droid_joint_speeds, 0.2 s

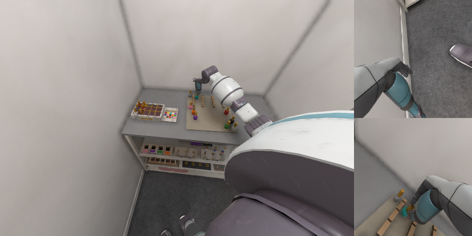R joints 31 47 -6 81 32 -68 23, 722 -629 933, 0 0 -100, 91 -41 0, 10, tips 22 36 153, 24 78 155, 9 54 92. L joints -10 11 -4 49 1 -23 -5, 79 366 272, -48 25 -84, -86 9 51, 119, tips 22 14 152, 30 -130 154, 6 -130 154. Torso joints 563. Base. Head -32 49. Camera 103 -41 1540, 56 -35 -75, -52 -85 0

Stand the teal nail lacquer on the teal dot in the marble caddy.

[-0.01, 0.00, 0.00, -0.01, 0.00, 0.02, 0.00, 0.97, 0.004, 0.008, 0.000, 0.006, -0.016, 0.000, 0.000, 0.000, 0.000, 0.00, 0.00, 0.00, 0.00, 0.00, 0.00, 0.00, 0.00, 0.000, 0.000, 0.000, 0.000, 0.000, 0.000, 0.000, 0.000, 0.000, 0.000, 0.000, 0.000, 0.00, 0.00, 0.00]
